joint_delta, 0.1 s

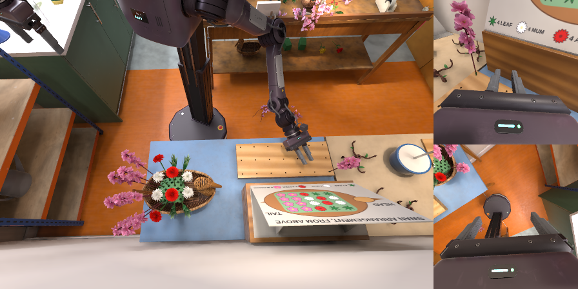R joints -18 146 48 112 -79 54 151, 401 -190 537, 0 -1 -100, 0 -100 1, 110. L joints -46 36 22 78 26 -6 63, 258 745 111, 58 75 -32, 79 -62 -2, 24. Torso joints 920. Base. Camera 659 493 960, -34 -16 -92, -39 92 -2

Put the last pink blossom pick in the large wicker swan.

R500500499500500500500500 L524528535434431466531500 B500500500
